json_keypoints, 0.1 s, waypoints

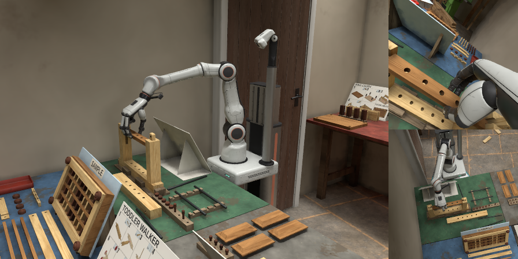R 620 -157 1014, -1 2 -100, 100 1 -1, 33, tips 22 40 176, 33 94 178, 9 94 178, -14 61 79, -31 60 72. Base. Camera 1351 1583 1595, -52 -81 -29, -84 54 0
{"arm": {"points": [620.5, -159.6, 1134.2, 593.1, -157.0, 1014.4, 646.4, -156.5, 1014.1], "thumb": [21.9, 39.8, 176.1], "index": [33.4, 94.4, 178.1], "middle": [9.0, 94.5, 177.6], "ring": [-14.5, 60.8, 79.2], "little": [-31.4, 59.8, 71.8]}, "base": [0.0, 0.0, 0.000]}

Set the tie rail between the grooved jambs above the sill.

{"arm": {"points": [620.5, -162.3, 1098.6, 600.8, -157.1, 978.8, 639.5, -156.7, 978.7], "thumb": [26.6, 79.8, 161.1], "index": [30.6, 72.3, 171.1], "middle": [8.0, 74.6, 169.4], "ring": [-15.0, 60.5, 79.7], "little": [-30.3, 58.8, 72.5]}, "base": [0.2, 0.2, 0.000]}
